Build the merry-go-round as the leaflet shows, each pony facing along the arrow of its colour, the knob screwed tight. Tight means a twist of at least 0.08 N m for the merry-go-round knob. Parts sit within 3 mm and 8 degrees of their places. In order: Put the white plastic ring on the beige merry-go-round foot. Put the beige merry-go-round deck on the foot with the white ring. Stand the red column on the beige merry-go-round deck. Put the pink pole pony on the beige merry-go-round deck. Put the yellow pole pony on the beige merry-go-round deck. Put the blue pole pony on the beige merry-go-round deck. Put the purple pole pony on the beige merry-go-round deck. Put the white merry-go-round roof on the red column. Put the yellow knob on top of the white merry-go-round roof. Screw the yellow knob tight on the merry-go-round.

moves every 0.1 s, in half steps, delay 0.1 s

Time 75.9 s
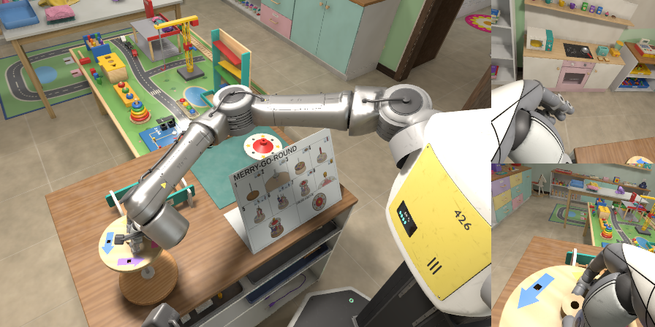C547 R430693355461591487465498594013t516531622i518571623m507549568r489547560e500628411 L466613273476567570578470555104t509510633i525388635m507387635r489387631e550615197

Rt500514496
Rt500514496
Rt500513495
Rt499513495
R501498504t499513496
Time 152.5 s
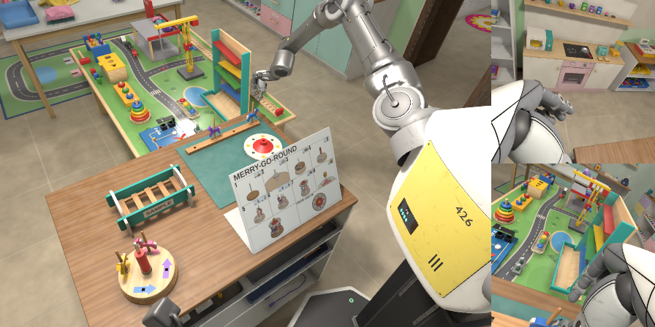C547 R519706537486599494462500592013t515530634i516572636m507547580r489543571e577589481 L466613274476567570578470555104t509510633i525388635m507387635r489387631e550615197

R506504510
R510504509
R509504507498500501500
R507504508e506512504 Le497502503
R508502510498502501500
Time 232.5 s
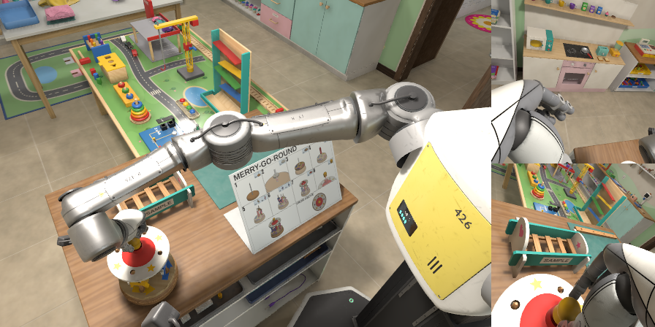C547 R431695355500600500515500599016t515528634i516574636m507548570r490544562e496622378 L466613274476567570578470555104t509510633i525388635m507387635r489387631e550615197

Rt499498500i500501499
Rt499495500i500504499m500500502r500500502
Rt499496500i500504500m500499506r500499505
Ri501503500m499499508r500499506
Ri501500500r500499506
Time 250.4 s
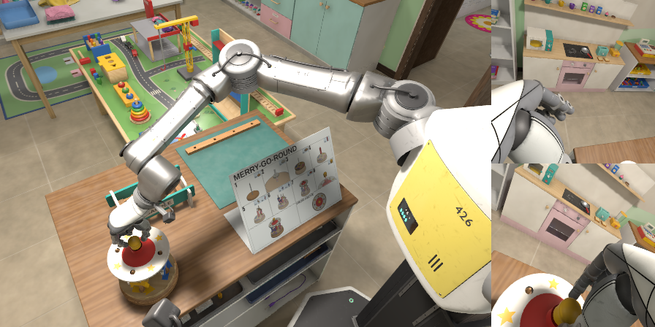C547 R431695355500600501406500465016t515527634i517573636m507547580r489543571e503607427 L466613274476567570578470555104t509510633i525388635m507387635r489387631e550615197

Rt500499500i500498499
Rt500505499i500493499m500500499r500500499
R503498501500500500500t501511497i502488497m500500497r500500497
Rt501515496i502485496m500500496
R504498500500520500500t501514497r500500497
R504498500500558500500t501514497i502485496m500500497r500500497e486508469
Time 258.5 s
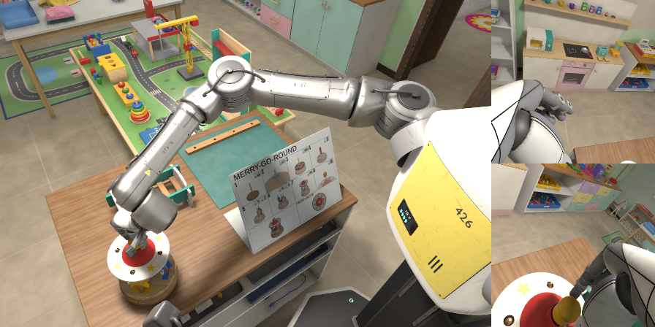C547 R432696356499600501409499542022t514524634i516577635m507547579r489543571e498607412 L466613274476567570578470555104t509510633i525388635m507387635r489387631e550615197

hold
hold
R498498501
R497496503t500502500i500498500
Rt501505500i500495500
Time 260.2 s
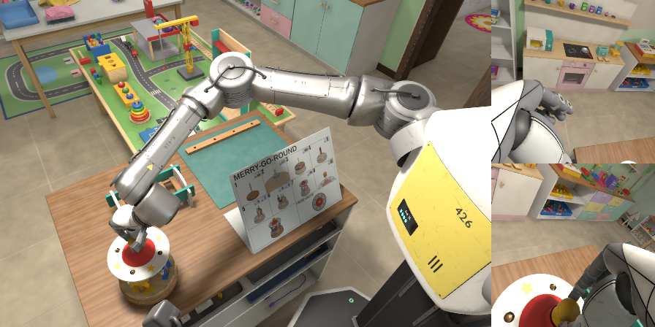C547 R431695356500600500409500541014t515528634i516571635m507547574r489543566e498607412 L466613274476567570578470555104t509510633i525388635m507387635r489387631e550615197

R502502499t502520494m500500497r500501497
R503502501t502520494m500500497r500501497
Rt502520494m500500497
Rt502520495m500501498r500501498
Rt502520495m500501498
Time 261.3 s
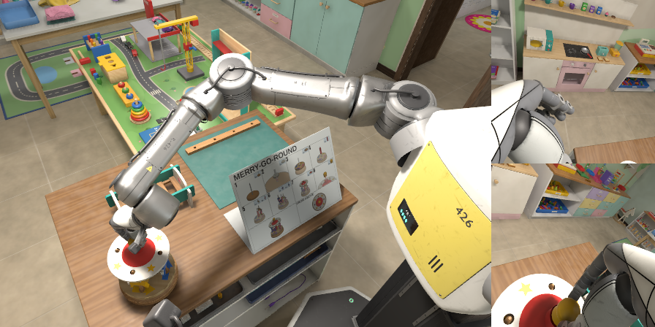C547 R431695356500600500413500550015t515529634i516571635m507549568r489547561e497608410 L466613274476567570578470555104t509510633i525388635m507387635r489387631e550615197

R502502499500538500500t502519495
R503502501500538500500t502520494i503482494
R503502501500536500500t502520494
R503502501500524500500t502520494
Rt502520495
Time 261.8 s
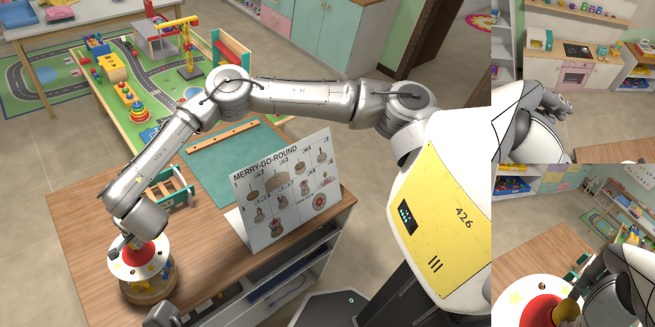C547 R431695356500600500432500574015t515529634i517571635m507549568r489547561e496610402 L466613274476567570578470555104t509510633i525388635m507387635r489387631e550615197

Rt502520495
Rt502520495
R503502501500502500500t502520495
R503502501500516500500t502520494
R503502501500530500500t502520494
R502502499500538500500t502520494
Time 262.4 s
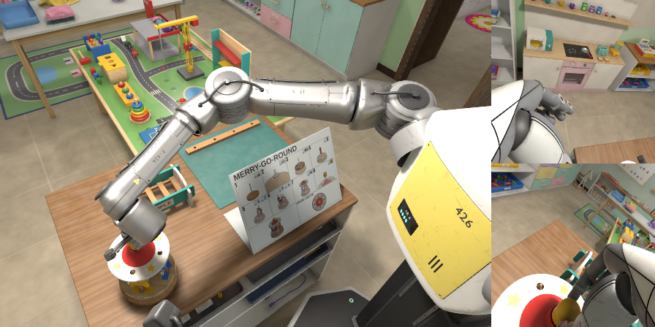C547 R431695356500600500438500579015t515529634i517570635m507549568r489547561e496611399 L466613274476567570578470555104t509510633i525388635m507387635r489387631e550615197

R503502501500536500500t502520495
R503502501500522500500t502520495
Rt502520495
Rt502520494
R504502500500502500500t502520494
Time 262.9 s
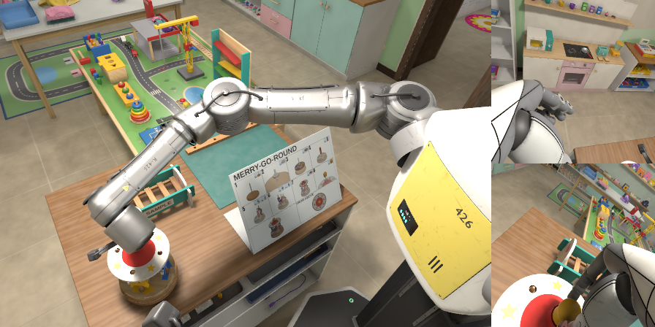C547 R431695356500600500455500589015t515529634i518571635m507549568r489547561e495613395 L466613274476567570578470555104t509510633i525388635m507387635r489387631e550615197

Rt503520494
Rt502515496i501487496
Rt500505499i500495499
Rt500499500i500499500
Ri500501500
Rt500499500
R503500503t500499500
Rt499497500i500502500
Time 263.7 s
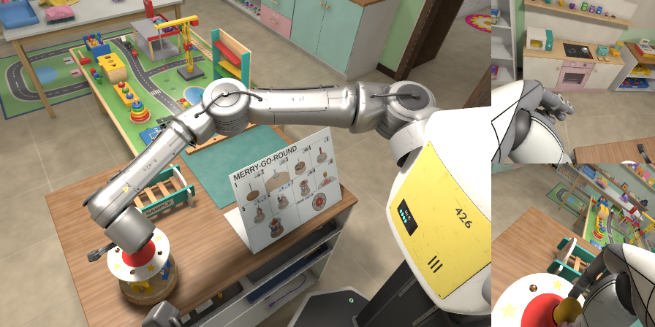C547 R431696356500600500456500590018t515527634i517573635m507549568r489547561e495613395 L466613274476567570578470555104t509510633i525388635m507387635r489387631e550615197

Rt499494500i500506500m500499504r500499503
Rt499495500i499507500m500499506r500499506
Ri499504500m500500506
Rm499500507r500499506
Rm499500506r500498505
Rm500499505r500498504
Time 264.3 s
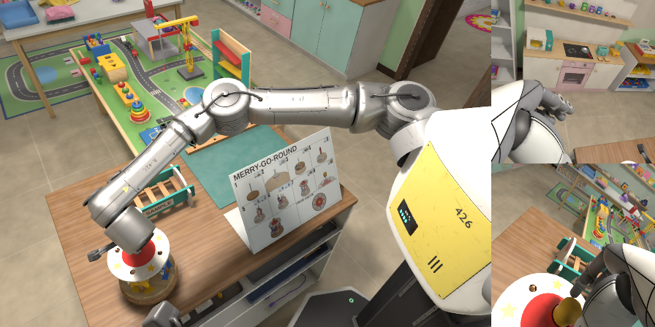C547 R431696356500600500456500590026t514521634i516580635m507548576r489545568e495613395 L466613274476567570578470555104t509510633i525388635m507387635r489387631e550615197

Rm500500502
Rm500500501r500500501
R503494501t500498500i500502500m500500501
R503476501t499495500i500506500
R505454502t499492500i500509500
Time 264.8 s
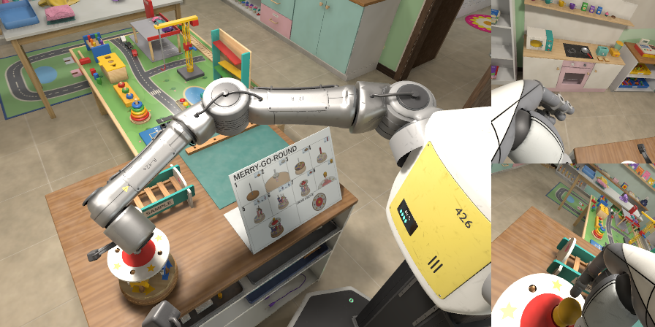C547 R431694356500600500456500590029t513520634i516582635m507547580r489544571e495612395 L466613274476567570578470555104t509510633i525388635m507387635r489387631e550615197

R519432505498498505500t499490500i500511500
R538422509495498510500t499491500i500508500
R564430516490496519500i500505500
R590448521487492527500
R595460523485492527500
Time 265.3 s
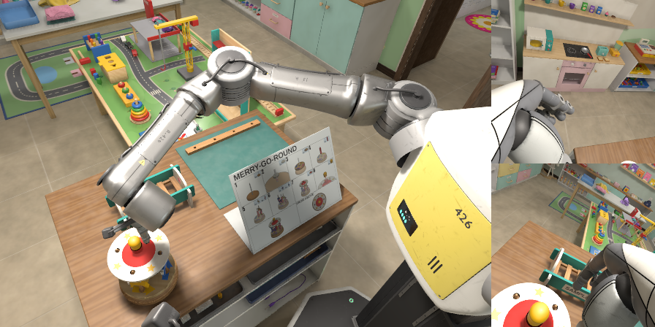C547 R443677358485599493452499588046t512508634i516593635m507547580r489544571e499598412 L466613273476567570578470555104t509510633i525388635m507387635r489387631e550615197

R588468522486492525500
R568476515488494518500
R549482509492496512500
R526490505496498506500
hold
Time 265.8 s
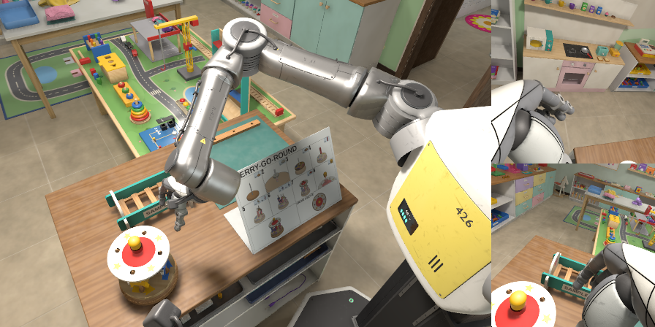C547 R458671361470594482448499585046t512508634i516594635m507547580r489544571e504593426 L466613274476567570578470555104t509510633i525388635m507387635r489387631e550615197

hold
hold
hold
hold
hold
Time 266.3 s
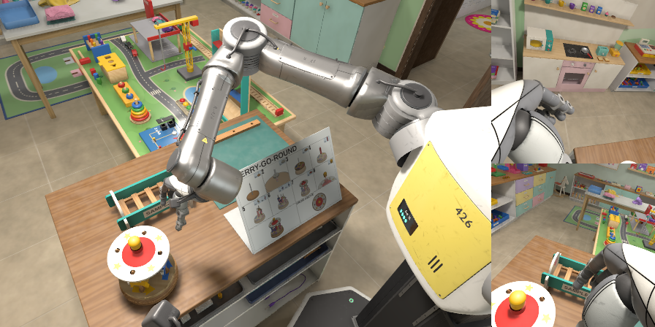C547 R458671361470594483448499585046t512508634i516594635m507547580r489544571e504593426 L466613274476567570578470555104t509510633i525388635m507387635r489387631e550615197

hold
hold
hold
hold
hold
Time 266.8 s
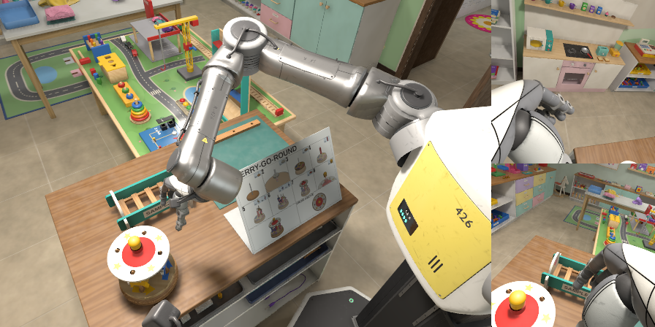C547 R458671361470594483448499585046t512508634i516594635m507547580r489544571e504593426 L466613274476567570578470555104t509510633i525388635m507387635r489387631e550615197

done
